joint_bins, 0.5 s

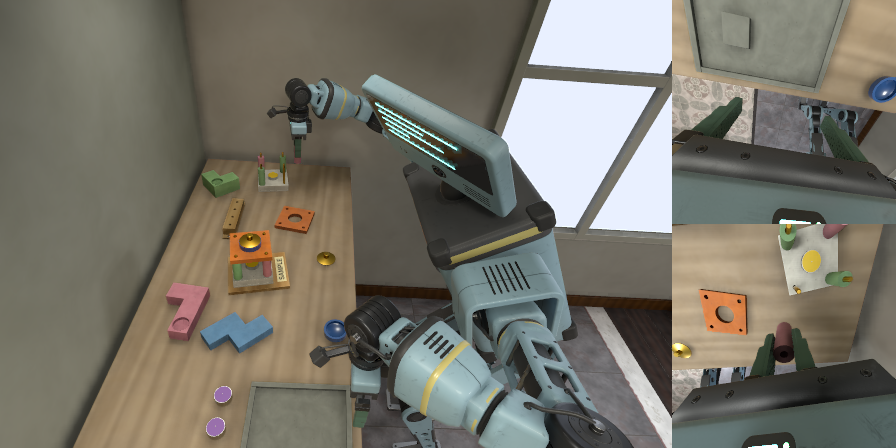R joints 127 70 -78 88 92 -108 12, 499 -493 998, 1 0 -100, 11 -99 0, 23. L joints 14 109 26 133 110 -84 43, 357 350 971, 0 0 -100, -10 -100 0, 110. Torso joints 359. Base. Camera 470 747 1717, -8 -76 -64, -100 4 7

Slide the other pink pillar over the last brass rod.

125 105 124 76 115 136 97 30 128 128 128 128 128 128 128 255 128 128 128 128
